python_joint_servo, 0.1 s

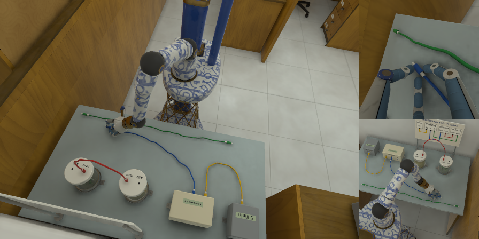R joints 19 59 -4 107 -92 42 -18, 429 -345 18, -7 -73 -68, 8 67 -73, 23, tips 0 -20 146, 18 8 146, -18 8 146. Torso joints 571. Base. Camera 951 82 1102, -52 -4 -85, -19 98 7
arm.servo_j([0.333, 1.030, -0.074, 1.873, -1.602, 0.725, -0.314])
arm.gripper.move(0.023)
arm.move_thumb(0.000, -0.020, 0.146)
arm.move_index(0.018, 0.008, 0.146)
arm.move_middle(-0.018, 0.008, 0.146)
torso.move(0.571)
base.move(0.000, 0.000, 0.000)

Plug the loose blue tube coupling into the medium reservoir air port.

arm.servo_j([0.334, 1.040, -0.075, 1.866, -1.606, 0.721, -0.310])
arm.gripper.move(0.026)
arm.move_index(0.018, 0.012, 0.147)
arm.move_middle(-0.018, 0.012, 0.147)
